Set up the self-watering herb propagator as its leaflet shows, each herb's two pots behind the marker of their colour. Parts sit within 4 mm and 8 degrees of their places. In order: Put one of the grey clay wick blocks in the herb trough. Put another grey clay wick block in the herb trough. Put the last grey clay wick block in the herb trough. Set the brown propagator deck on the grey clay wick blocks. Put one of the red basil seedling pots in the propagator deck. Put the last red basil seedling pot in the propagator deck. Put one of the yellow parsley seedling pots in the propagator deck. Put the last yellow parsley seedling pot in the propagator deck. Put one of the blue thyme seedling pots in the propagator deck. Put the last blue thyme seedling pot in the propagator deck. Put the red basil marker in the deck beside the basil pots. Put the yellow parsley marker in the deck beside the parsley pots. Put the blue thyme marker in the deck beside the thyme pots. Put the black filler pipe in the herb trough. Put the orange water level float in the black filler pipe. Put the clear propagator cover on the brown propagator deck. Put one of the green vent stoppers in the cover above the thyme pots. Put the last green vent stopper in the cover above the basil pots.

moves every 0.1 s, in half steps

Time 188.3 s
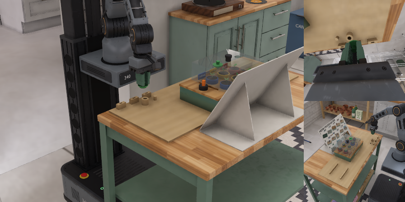C526 R489679665500600500426500432014e471579734

R594450540
R599460543
R603470543
R605474543500500500500
R606478545
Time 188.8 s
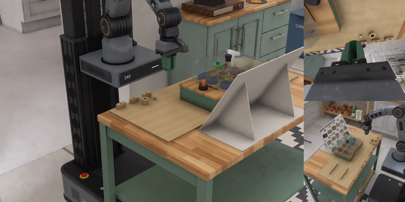C526 R512668674500600500426500432014e477578742

R604478545
R606478545
R605478543
R603480543
R603478543
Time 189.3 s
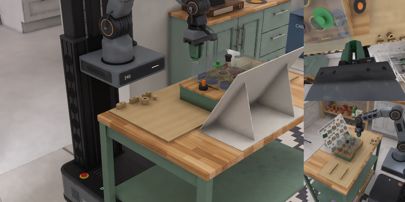C526 R542660687500600500426500432014e487580743

R603478543
R605480543
R606484545
R605492543
R600504540
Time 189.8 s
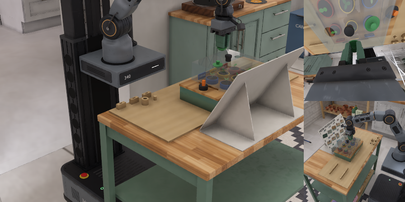C526 R570655698500600500426500432014e502588743

R592518537
R568534528
R544542517
R522538508
R511528503
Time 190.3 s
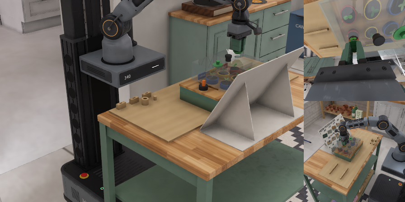C526 R585662704500600500426500432014e514598743

hold
hold
R502502499
hold
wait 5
R504506501
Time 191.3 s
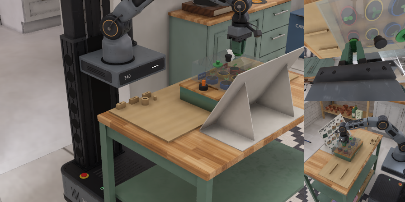C526 R585664704500600500426500432014e514598742

R506510500
R506512500
R504512501
R503514501
R502514499
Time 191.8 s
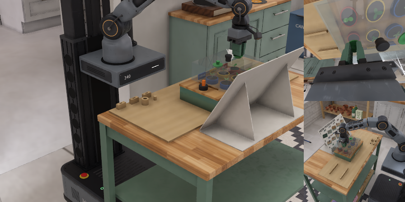C526 R585667704500600500426500432014e514599742

R504512499
R504508501
R504506501
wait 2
R503504501500500500511
hold
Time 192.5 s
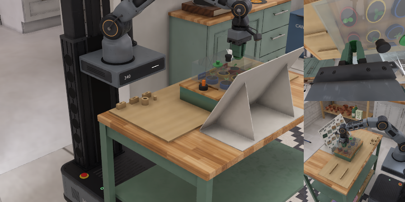C526 R585668704501600500426501432014e514599742

hold
hold
hold
hold
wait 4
R506502498
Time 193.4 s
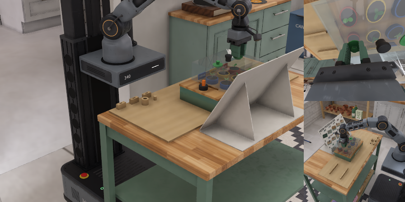C526 R585668704501600500426501432025e514599742

hold
hold
hold
R504494501
R504482501
R503462501
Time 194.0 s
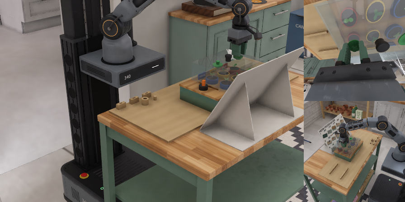C526 R585666704501600500426501432025e514599742

R499448504500500500540
R489440518500500500540
R475440534501500502540
R459444548501500502540
R448452558500500500540
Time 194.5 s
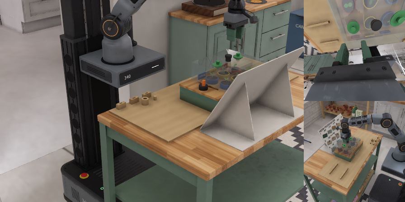C526 R580650710500600500426501432040e507590747

R446460560500500500540
R450466557501500502540
R459476548501500502536
R468482538501500502500
R481488525
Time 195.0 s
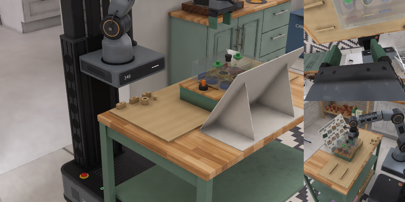C526 R567641724501600500426501432084e492579755

R490494514
R498500507
hold
hold
hold
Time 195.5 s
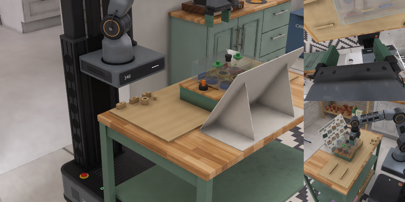C526 R565640726500600500426501432094e490578756

hold
hold
hold
hold
hold
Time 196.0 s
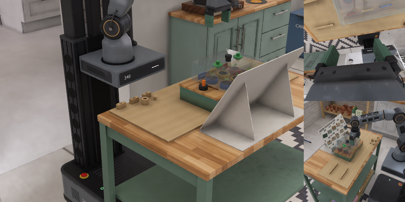C526 R565640726500600501426501432094e490578756

hold
hold
hold
hold
hold
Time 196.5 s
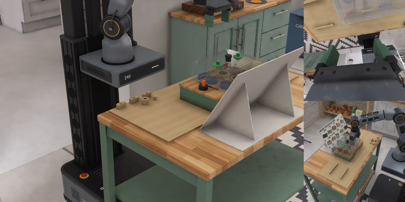C526 R565640726500600501426501432094e490578756

done
